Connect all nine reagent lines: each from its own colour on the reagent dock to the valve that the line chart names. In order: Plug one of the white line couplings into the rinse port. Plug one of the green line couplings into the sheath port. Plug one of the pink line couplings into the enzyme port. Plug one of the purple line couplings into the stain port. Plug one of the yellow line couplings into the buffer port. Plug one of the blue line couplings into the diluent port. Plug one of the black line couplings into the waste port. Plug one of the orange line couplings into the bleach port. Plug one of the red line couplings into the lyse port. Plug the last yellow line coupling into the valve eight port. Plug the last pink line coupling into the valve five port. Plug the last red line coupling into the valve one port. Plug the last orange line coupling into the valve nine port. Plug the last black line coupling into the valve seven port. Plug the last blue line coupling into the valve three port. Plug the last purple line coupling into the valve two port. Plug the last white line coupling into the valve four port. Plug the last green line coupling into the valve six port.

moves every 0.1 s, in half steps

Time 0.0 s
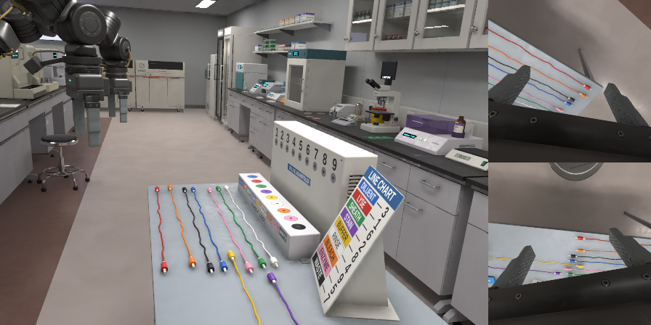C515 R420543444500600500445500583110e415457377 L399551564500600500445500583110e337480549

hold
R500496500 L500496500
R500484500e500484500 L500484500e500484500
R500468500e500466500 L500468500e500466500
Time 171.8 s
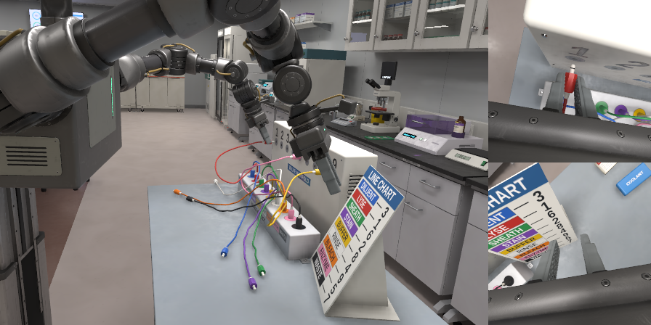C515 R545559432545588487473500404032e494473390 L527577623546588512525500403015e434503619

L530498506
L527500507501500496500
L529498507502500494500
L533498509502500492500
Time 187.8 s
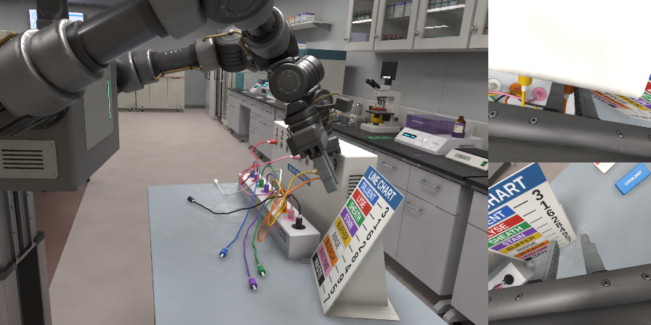C515 R544558432546588487473500404032e493473390 L560577508530595508524501403015e492494536

L519498506500500494500
L511498504499500496500
L506498502499500497500
L500498500498500499500
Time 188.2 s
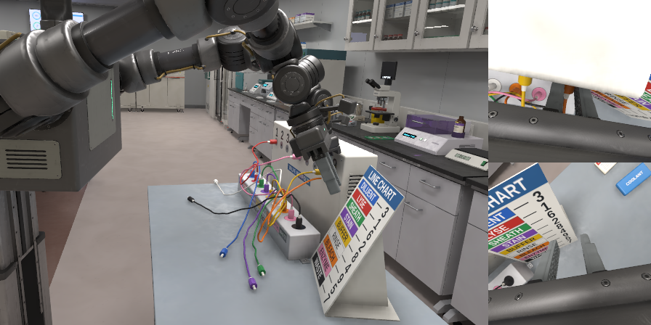C515 R545559432545588487473500404032e493473390 L560577508530595508524500403015e492493537

L498498499
L496498499499500502500
hold
hold
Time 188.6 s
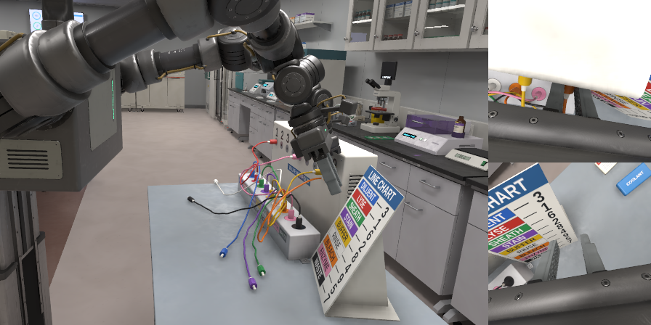C515 R546559432545588487473500404032e493473390 L560577508530595507524500403015e492492538

L496498501500500500517
hold
hold
hold
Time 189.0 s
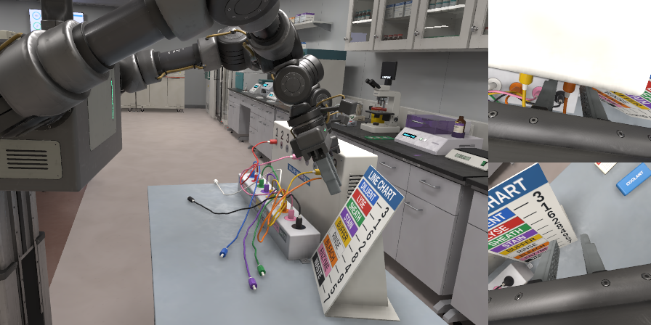C515 R545559432545588487473500404032e493473390 L560577508530595507524500403032e492492538

hold
hold
L498492499
L492480498
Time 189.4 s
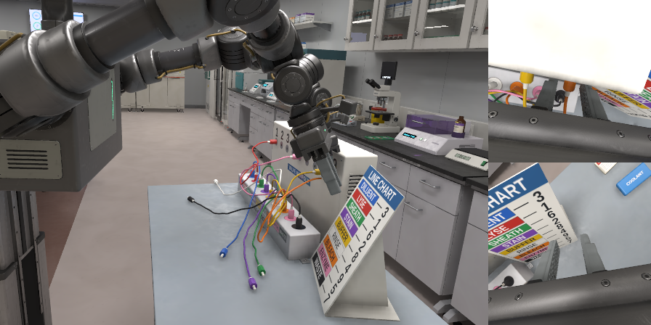C515 R546559432545588487473500404032e493473390 L560575508530595507524500403032e492492538

L485462499500498500500
L477452501500496500500
L463450509500490500500
L450462519499482502500e481460532
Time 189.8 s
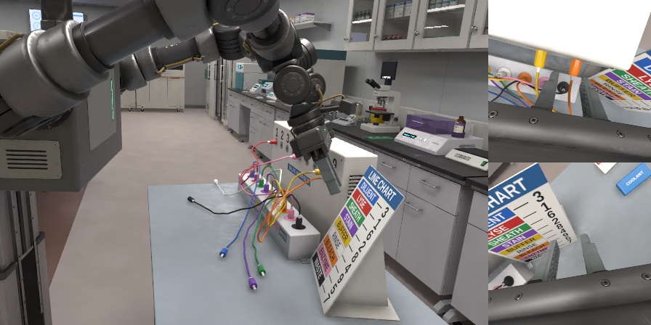C515 R545559432545588487473500404032e493473390 L553566509530595509529500404032e489485541

L437478532499474502500e480466542
L428492542500468500500e481474546
L424500547500464500500e477470543
L422502546499462502500e479472539
